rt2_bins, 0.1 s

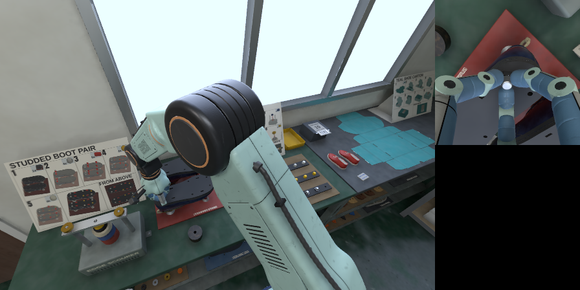R 467 251 150, 0 0 -100, 98 20 0, 10, tips 0 -14 145, 10 6 145, -12 5 145. Base. Camera 47 182 767, 69 -26 -68, -35 -94 0

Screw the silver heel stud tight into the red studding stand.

0 128 128 128 128 128 89 255 128 126 129 131 130 131 125 131 131 128 128 128
